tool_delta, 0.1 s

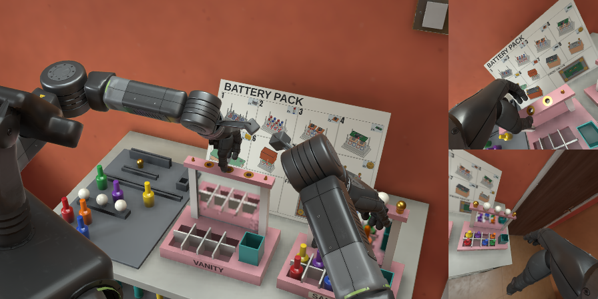R 203 697 710, 0 100 -1, 85 0 53, 96, tips 15 -12 123, 21 106 124, 4 106 125, -13 107 122, -28 104 102. L 4 800 1042, 2 100 1, -34 1 -94, 35, tips 15 -21 124, 23 -71 125, 6 -72 125, -10 -41 66, -21 -39 59. Camera 1039, 0 59 80, 100 1 0

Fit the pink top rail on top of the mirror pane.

R500500500 L487500499500500500492t500496500i500504500m500505500r500500500l500500499
